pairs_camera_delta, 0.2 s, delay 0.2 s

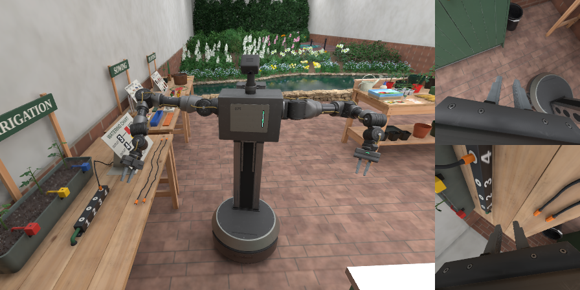R -479 182 1159, -27 92 -27, 68 38 63, 24. L 754 145 1169, -31 95 0, -80 -26 54, 24. Base. Camera 831, -3 -87 -48

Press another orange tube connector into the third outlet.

R: position x=+24 y=+11 z=-5 rotation rx=-2.0 ry=+14.5 rz=-11.6 | L: position x=+0 y=+0 z=+0 | base forward=+0 left=+0 turn_left=+0.0
